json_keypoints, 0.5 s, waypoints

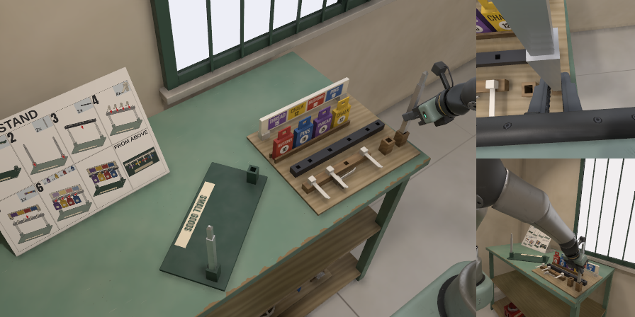R 478 -286 124, 61 -2 -79, -2 -100 0, 13. Camera 25 591 980, 53 -37 -76, -58 -82 0
{"arm": {"points": [404.2, -283.6, 218.8, 478.1, -268.9, 123.9, 477.3, -302.2, 124.0]}}

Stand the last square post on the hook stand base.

{"arm": {"points": [467.2, -122.7, 236.1, 535.1, -92.7, 141.2, 540.7, -112.2, 141.3]}}
